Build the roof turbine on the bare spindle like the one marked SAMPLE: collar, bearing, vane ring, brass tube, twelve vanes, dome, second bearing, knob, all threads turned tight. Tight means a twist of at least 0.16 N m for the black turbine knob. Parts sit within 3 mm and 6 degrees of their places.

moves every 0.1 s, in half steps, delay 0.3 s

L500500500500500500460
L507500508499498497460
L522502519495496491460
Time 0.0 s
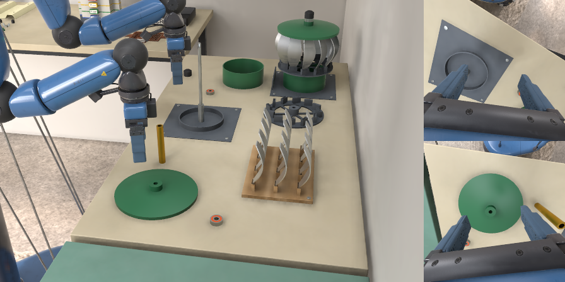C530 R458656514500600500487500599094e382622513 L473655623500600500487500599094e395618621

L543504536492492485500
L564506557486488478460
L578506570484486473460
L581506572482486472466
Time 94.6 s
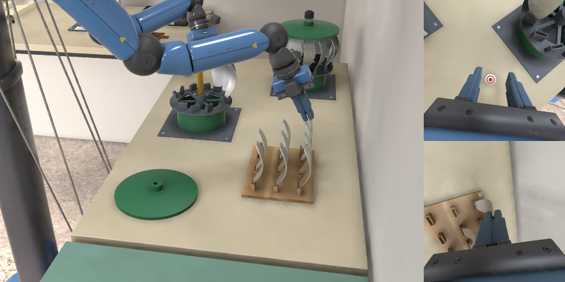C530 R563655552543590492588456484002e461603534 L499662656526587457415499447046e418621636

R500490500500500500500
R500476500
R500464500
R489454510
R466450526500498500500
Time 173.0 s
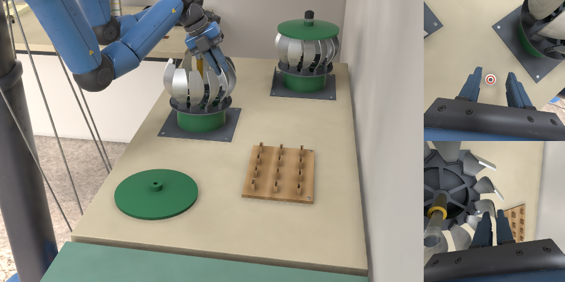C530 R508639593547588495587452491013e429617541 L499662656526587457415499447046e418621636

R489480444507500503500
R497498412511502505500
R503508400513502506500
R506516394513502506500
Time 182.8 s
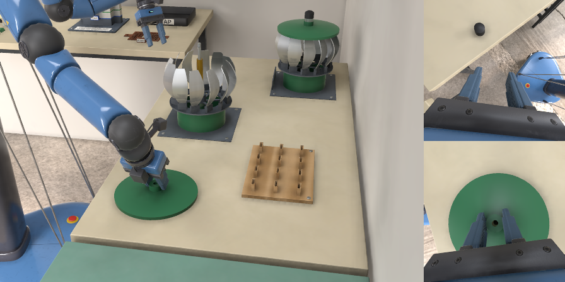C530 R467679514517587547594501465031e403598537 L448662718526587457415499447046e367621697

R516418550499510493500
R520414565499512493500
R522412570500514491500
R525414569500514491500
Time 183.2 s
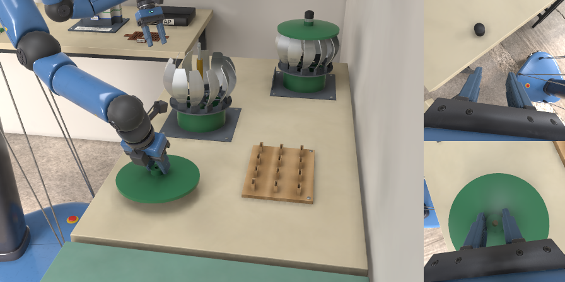C530 R468670517519587546593499463031e398604543 L448662718526587457415499447046e367621697

R526414567500514491500
R524414567500514491500
R523416568501514489500
R524418571501514489500
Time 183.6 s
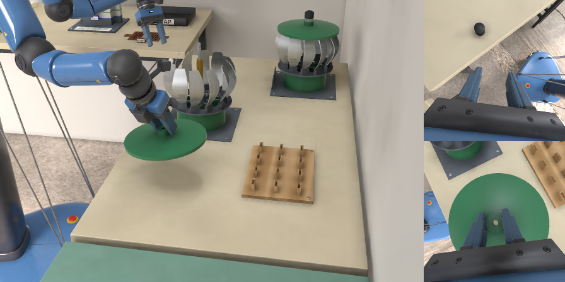C530 R473648533530586542588492452031e392612554 L448662718526587457415499447046e367621697

R527422575501514489500
R529426580502514492500
R529436584502514496500
R527444588504514502500
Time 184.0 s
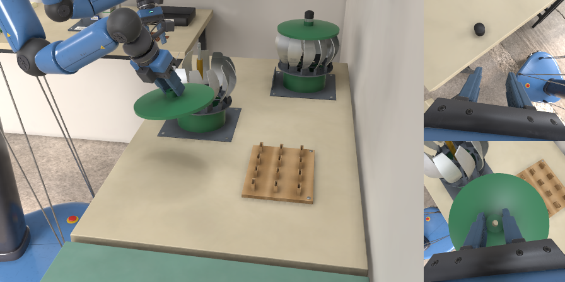C530 R478630549541583537581486443031e390614561 L448662718526587457415499447046e367621697

R526454594504514506500
R528462600505514509500
R527472601506514512500
R527480601506514512500
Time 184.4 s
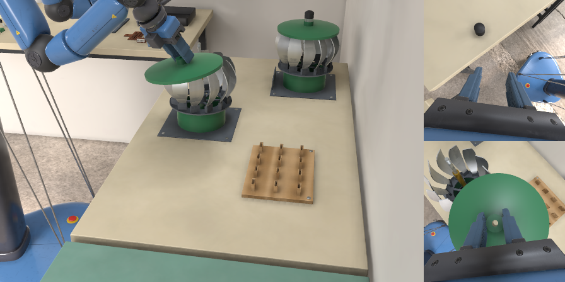C530 R484617568546582533574486434031e393614568 L448662718526587457415499447046e367621697

R529482602506514512500
R526486599506514512500
R519504577505510509500
R513522548503506504500
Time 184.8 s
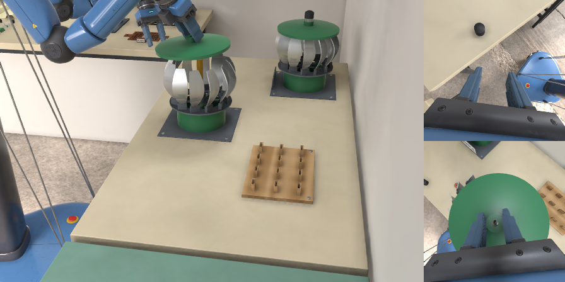C530 R490612591542585531567494426031e401611576 L448662718526587457415499447046e367621697

R505522522
R500516504
R498508499500500500500
hold
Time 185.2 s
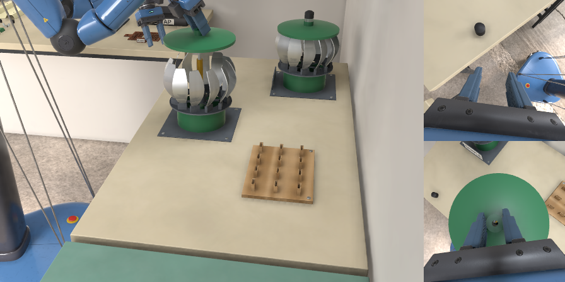C530 R494614606539587531562500421031e405609583 L448662718526587457415499447046e367621697

hold
hold
R496500503
R495502506
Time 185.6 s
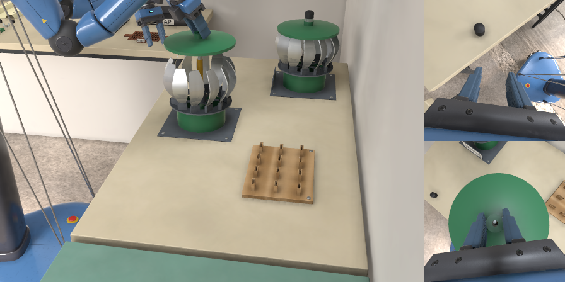C530 R493616606539587531561500421031e404610583 L448662718526587457415500447046e367621697

hold
hold
R500502500
R500506500
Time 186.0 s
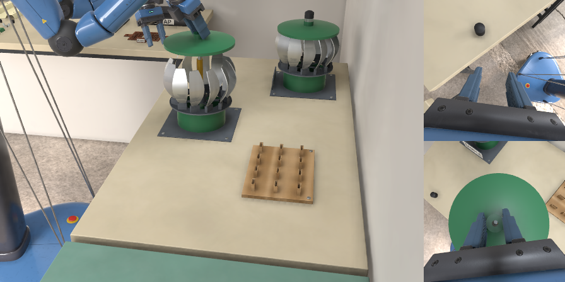C530 R493616607539587531561500421031e404610584 L448662718526587457415499447046e367621697

R498514499
R498518499
R498518499
R498514499
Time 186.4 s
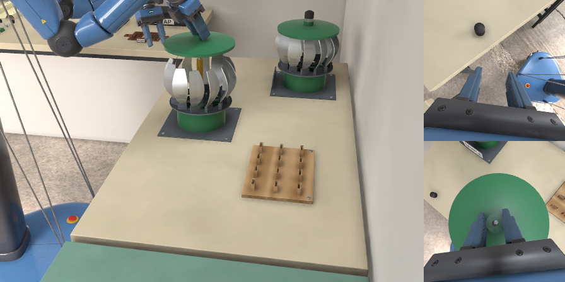C530 R493617607539587531561500421031e403610584 L448662718526587457415499447046e367621697

hold
R500500500
hold
hold
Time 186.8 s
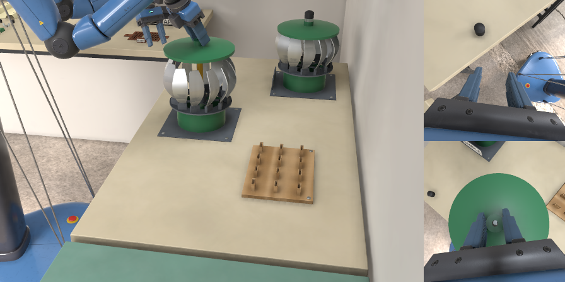C530 R493621607539587531561500421031e401611583 L448662718526587457415499447046e367621697

hold
hold
hold
R497496501
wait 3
R500506500
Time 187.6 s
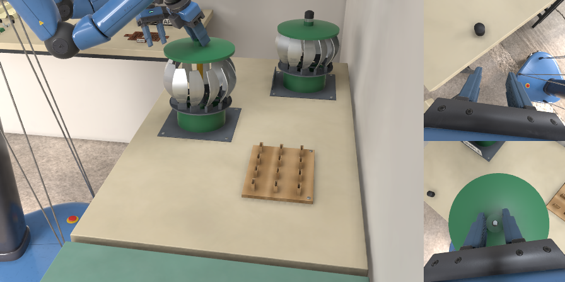C530 R493621607539587531561500421031e401611583 L448662718526587457415499447046e367621697

R498514499
R498526499
R498534499
R498528499
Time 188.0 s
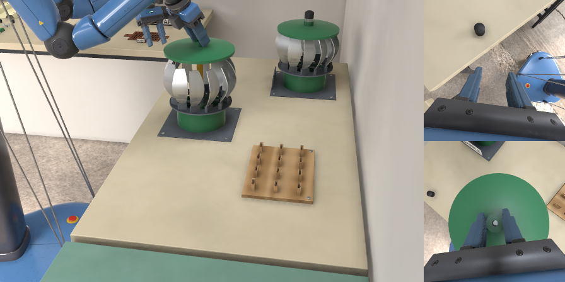C530 R493622607539587531561500421031e401611583 L448662718526587457415499447046e367621697

R498516499502500501515
R498506499
hold
hold
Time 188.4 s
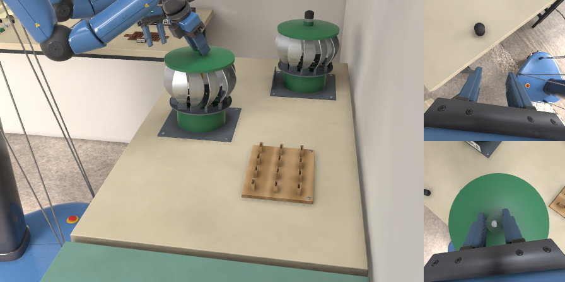C530 R493629607540586531561500421031e398613583 L448662718526587457415499447046e367621697

L501500498
R498494499 L507502490
R495484496 L517502477
R490472493 L534506456
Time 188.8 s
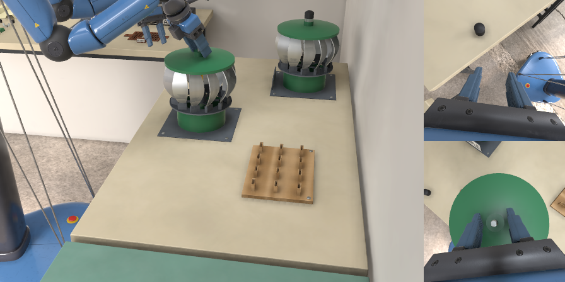C530 R493629607539586531562501421046e398613583 L448662718526587457415499447046e367621697

R484462486 L548508436
R472466460500504500500 L559510422
R458478434500508500500 L564512415
R449494416499512502500 L567512414
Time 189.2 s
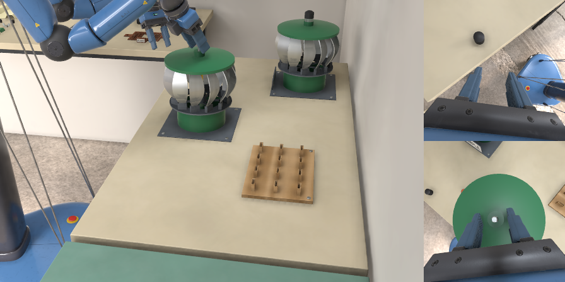C530 R492626606539586531561501421046e398613583 L452663713526587457415499447046e369621697

R444504407499512502500 L565512414
R443508405500512500500 L565510414
R445508405500512500500 L568512413
R452508415500512500500 L569512415
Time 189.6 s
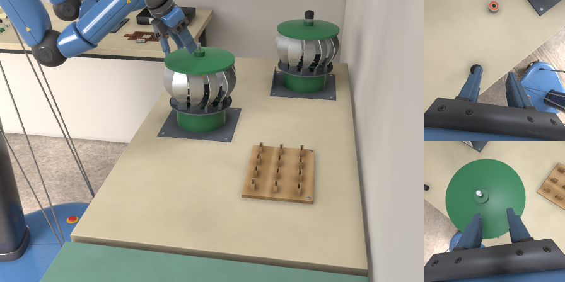C530 R484621593541587529557501418046e394615579 L467666695526587457415499447046e376619695

R461508428499510502500 L567512414500502500500
R472504451499506502500 L567512414
R482502472498504499500 L566514416
R493502488 L557520432
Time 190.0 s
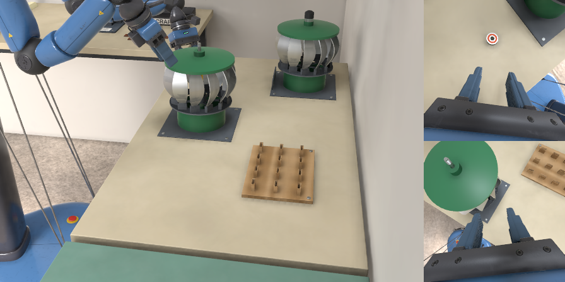C530 R471622571544586525548501412046e384618573 L484669674526587457415499447046e387616692

L542528449
R500500500 L522526473
L509518491
L502508501
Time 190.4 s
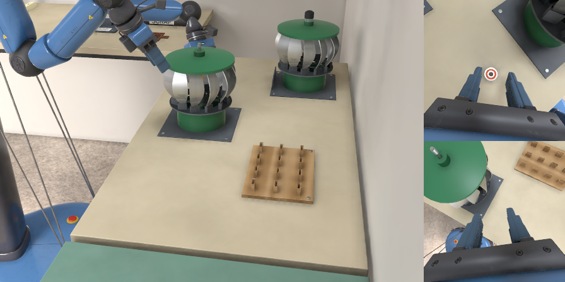C530 R468623565545586523546500411046e380619572 L497674657525587457415499448046e403608686

L499502502
hold
hold
hold
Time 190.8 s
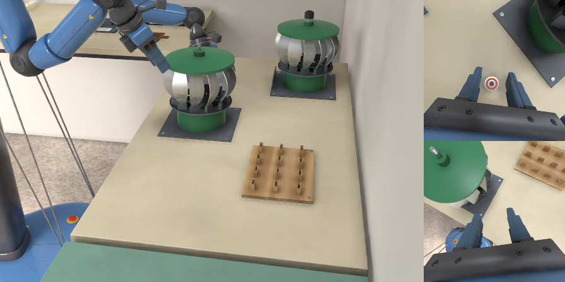C530 R468623565545586523546500411046e381619572 L499677655526587457415499448046e408604684

hold
hold
R500500500
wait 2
L498510504
L497522505
L497526505
L498524504
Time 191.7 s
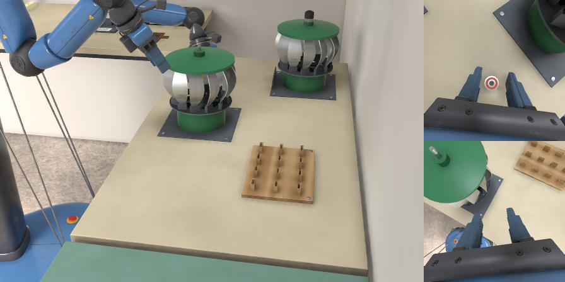C530 R468623565545587523546500411046e381619572 L499677655526587457415499447046e407604684

L500514500
hold
L500500500
L499500502501500498460
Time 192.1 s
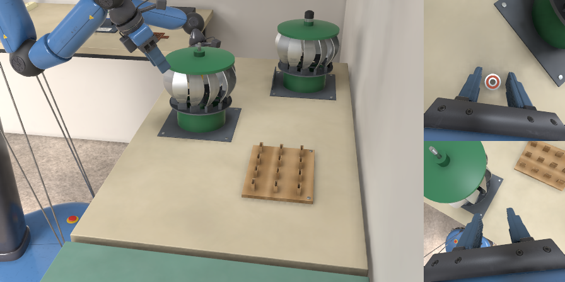C530 R468623565545586523546500411046e381619572 L499683656526587457415499448046e409603685

L499498502501500498460
L498500499500500500460
hold
L500498500500500500463
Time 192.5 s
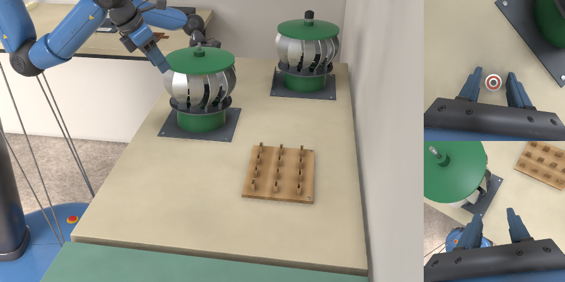C530 R468623565545586523546500411046e381619572 L499683656526587457415500447046e409603685

hold
L500498500
L500492500
L500480500
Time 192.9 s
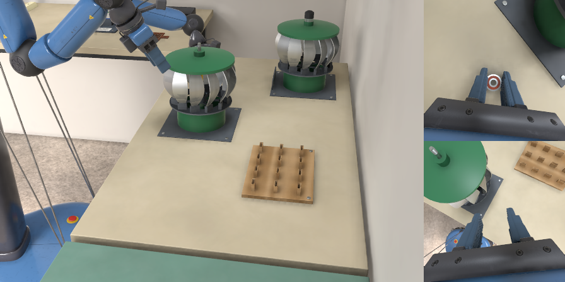C530 R468623565545587523546500411046e381619572 L499683656526587457415500447027e409603685

L499460497
L499438493
L497418483
L496400476
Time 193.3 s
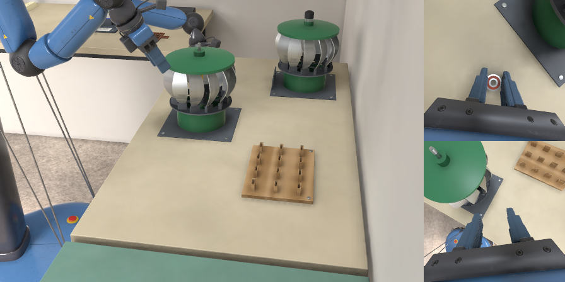C530 R468623565545587523546500411046e381619572 L499681656526587457415500447027e408604685

L496394471
L496394471
L497394470
L497394465
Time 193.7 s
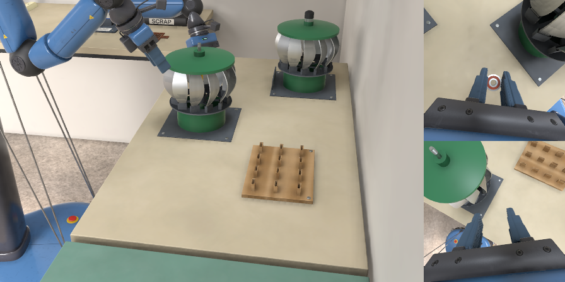C530 R468623565545587523546500411046e381619572 L499664653527587458415500447027e403607684

L496398458
L494404451
L492412437
L490424422
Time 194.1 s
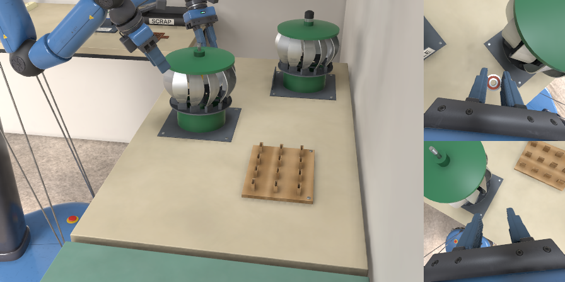C530 R468623565545587523546500411046e381619572 L498640646527587458415500447027e405606681

L487440410
L487456401
L485472396
L486484398
